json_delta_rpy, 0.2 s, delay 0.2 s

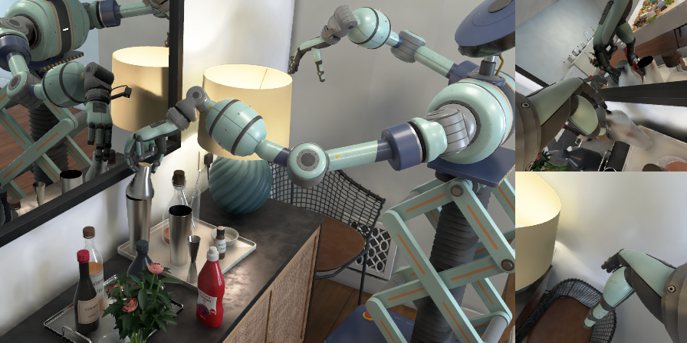R 592 5 396, 0 0 -100, 100 0 0, 96, tips 15 -12 123, 21 106 124, 4 106 125, -13 107 122. L 649 659 252, -1 23 -97, -56 -81 -18, 28, tips 16 -24 124, 24 -66 125, 5 -67 125, -10 -43 56. Camera -317 1546 862, 52 -75 -42, -80 -60 8

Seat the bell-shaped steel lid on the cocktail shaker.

{"left": {"position": {"x": 0.2, "y": 4.0, "z": -2.8}, "rotation": {"roll": -3.0, "pitch": 0.6, "yaw": 0.1}, "grip": 0.14}}
